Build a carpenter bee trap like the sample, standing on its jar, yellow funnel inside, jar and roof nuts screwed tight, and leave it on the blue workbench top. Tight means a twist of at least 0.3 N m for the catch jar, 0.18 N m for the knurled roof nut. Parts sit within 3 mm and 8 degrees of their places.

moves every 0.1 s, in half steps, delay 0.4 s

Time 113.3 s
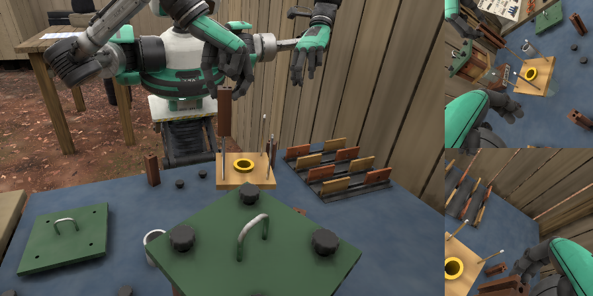C530 R505542381499599485600502502024t516526624i524565625m506565625r490543556l478541551e416536415 L561553444511599491564500577069t515495624i524411626m507411625r490460566l479461559e592543536

R498510499
R498510499
R500508500t500512497
R500498500
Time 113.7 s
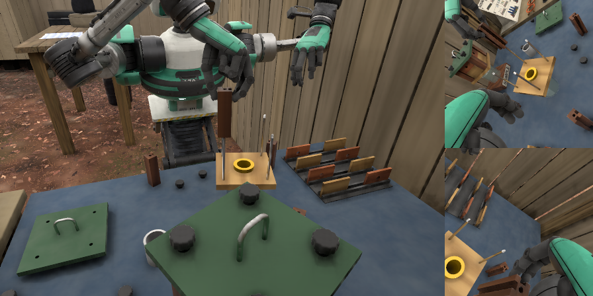C530 R505543382498599484600503503024t516526624i524565625m506565625r490543556l478541551e416537414 L561553444511599491564500577069t515495624i524411626m507411625r490460566l479461559e592543536

hold
hold
hold
R499500502
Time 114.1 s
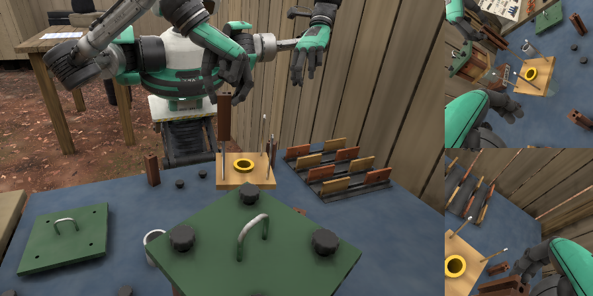C530 R505545381498599484600502503023t515526624i524565625m506565625r490543556l478541551e415538414 L561553444511599491564500577069t515495624i524411626m507411625r490460566l479461559e592543536

hold
hold
R500498500
R499498502499502497500
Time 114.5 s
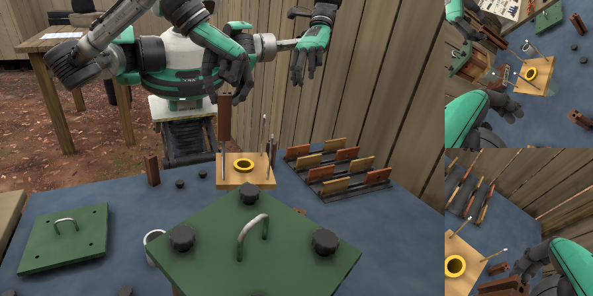C530 R505545381498599485600502503023t515526624i524565625m506565625r490543556l478541551e416538414 L561553444511599491564500577069t515495624i524411626m507411625r490460566l479461559e592543536

R499500504499504497500
R499502502
R500502500
R500504500
R500504500
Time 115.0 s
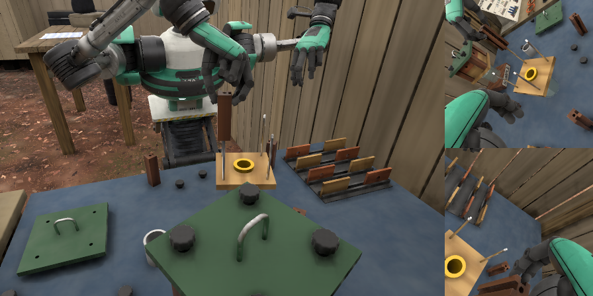C530 R505545382498599484600502502023t515526624i524565625m506565625r490543556l478541551e415538414 L561553444511599491564500577069t515495624i524411626m507411625r490460566l479461559e592543536

hold
R499500502
hold
hold
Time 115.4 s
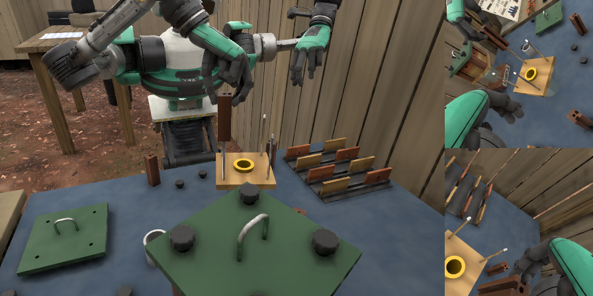C530 R505546382499599484600501501023t515526624i524565625m506565625r490543556l478541551e414539414 L561553444511599491564500577069t515495624i524411626m507411625r490460566l479461559e592543536

R500514500
R500534500
R500548500
R498552499
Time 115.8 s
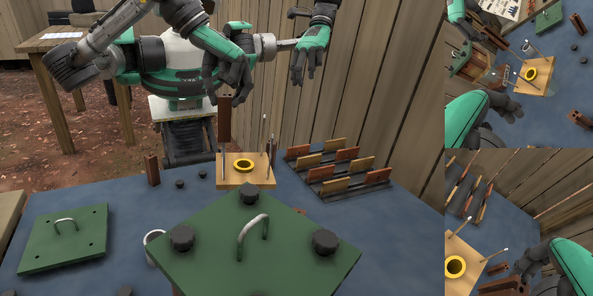C530 R505546382499599484600501501023t515526624i524565625m506565625r490543556l478541551e414539414 L561553444511599491564500577069t515495624i524411626m507411625r490460566l479461559e592543536

R500554500
R500552500
R499552502
R499552502501500498500
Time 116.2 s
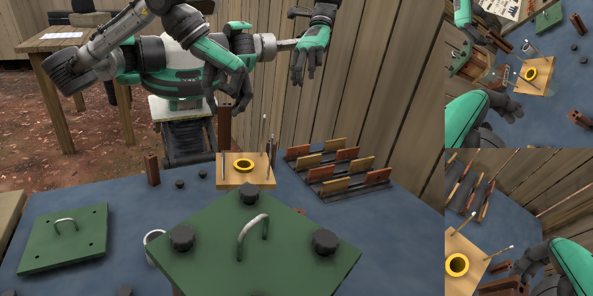C530 R505552382499599484600501501023t515526624i524565625m506565625r490543556l478541551e413542414 L561553444511599491564500577069t515495624i524411626m507411625r490460566l479461559e592543536

R500550500e485522501
R498544499e487516502
R500528500t502511497m501495497
R500510500
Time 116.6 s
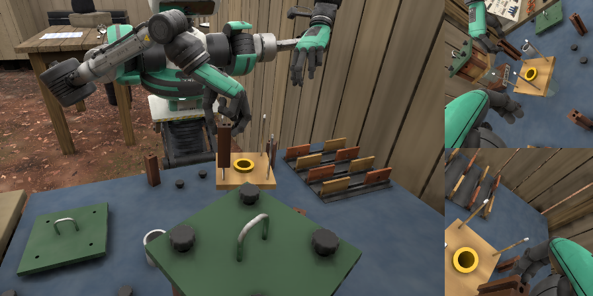C530 R505564382499599484600501501023t515526624i524565625m506565625r490543556l478541551e410549414 L561553444511599491564500577069t515495624i524411626m507411625r490460566l479461559e592543536

R499502502
hold
Rt501511498i499495499m499496499 Lt500499500i500499500m500501500
R500500500t501505499i500498499m500498499 Lt500494500i500505500m500507500
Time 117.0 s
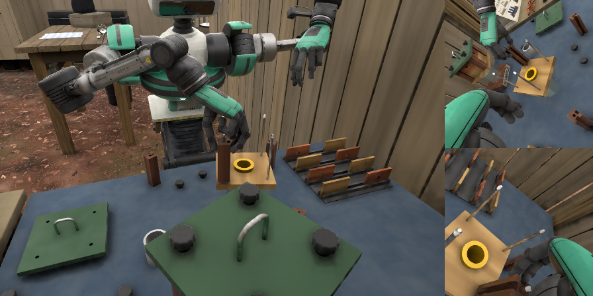C530 R505573382500599484600501501023t515526624i524565625m506565625r490543556l478541551e407553414 L561553444511599491564500577069t515495624i524411626m507411625r490460566l479461559e592543536

Rt500499500i500501500m501500500 Lt500489500i500510500m500511500
Rm500501500 Li500510500m500505500
R500498500t500498500i500502500m500502500 Lt500496500i500503500m500505500
R500482500t500498500i500502500m500503500 L497506484500498500500t500501500i500501500m500501500
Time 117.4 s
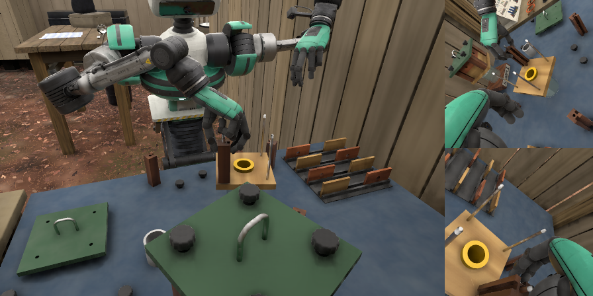C530 R505573382500599484600501501024t515526624i523565626m506565625r490543556l478541551e407553414 L561553444511599491564500577068t515495624i524411626m507412625r490460566l479461559e592543536

R500458500t500496500i500504500m500504500 L492516461500496500500t500493499i500505499m499506499r500500499l500499499
R496436501t500493500i500509500m500508500r500498504l500500503 L488528437500496500500t500498500i500502500m500501500r500500501l500499500
R491424503t500495500r500499503l500499503 L485534419500494500500t500492499i500505499m500505499r500500499
R465430509500502500500r500498506l501498506 L484538410500492500500t500502500i500499500m500499500r500500501l500500501
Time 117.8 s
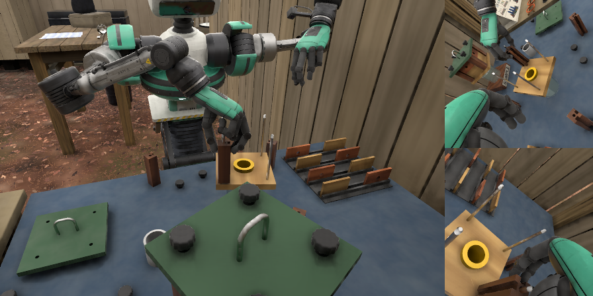C530 R505573382499599484600501501028t515524624i524567625m507567625r490543556l478541551e407553414 L561553444511599491564500577050t515485625i524420626m507421625r490460566l479461559e592543536

R435446516500504500500i500502500r500499504l500499504 L483540408498492499500
R413466519500508500500m499501501l500500503e424492512 L481540407498492499500
R404482523502510501500r500500502l500500502 L481540407498492499500e491482425
R399492523502512501500r500500502 L481540407498492499500e488482424
